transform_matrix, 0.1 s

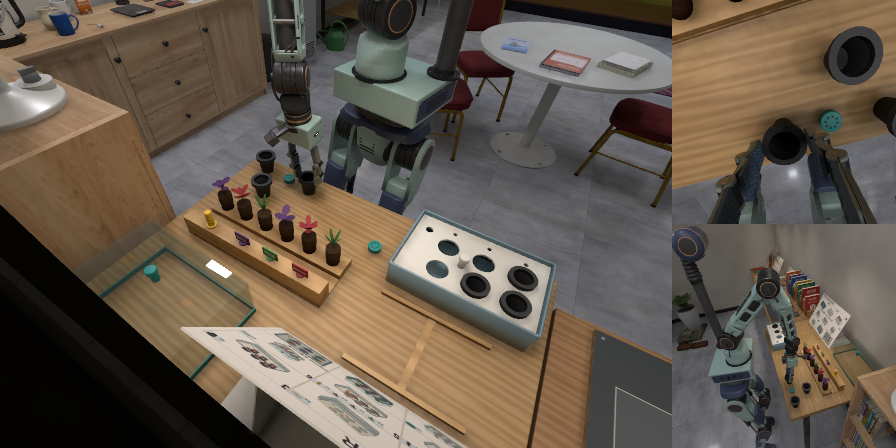R 299 -21 69, -13 -2 -99, 14 -99 0, 57. Camera 812 505 644, -53 -43 -73, -65 76 3
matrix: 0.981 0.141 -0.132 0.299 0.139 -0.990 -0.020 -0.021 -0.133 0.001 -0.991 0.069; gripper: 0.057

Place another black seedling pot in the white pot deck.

matrix: 0.981 0.141 -0.131 0.299 0.139 -0.990 -0.020 -0.021 -0.133 0.001 -0.991 0.075; gripper: 0.043
